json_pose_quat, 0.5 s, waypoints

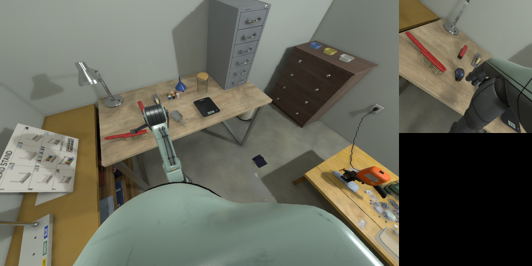R 595 -20 284, 0 0 -100, 100 0 0, 115, tips 19 -13 148, 27 125 149, 5 126 150, -16 126 145. Base. Head -26 54. Camera 94 -33 865, 53 -26 -81, -44 -90 0
{"arm": {"position": [0.595, -0.020, 0.284], "rotation": [0.001, -0.707, -0.707, -0.001], "gripper": 0.115, "thumb": [0.019, -0.013, 0.148], "index": [0.027, 0.125, 0.149], "middle": [0.005, 0.126, 0.150], "ring": [-0.016, 0.126, 0.145]}, "base": [0.000, 0.000, 0.000], "head": [-0.460, 0.937]}

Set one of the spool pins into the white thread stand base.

{"arm": {"position": [0.595, -0.019, 0.284], "rotation": [0.000, -0.708, -0.707, 0.000]}, "base": [0.000, 0.000, 0.116]}
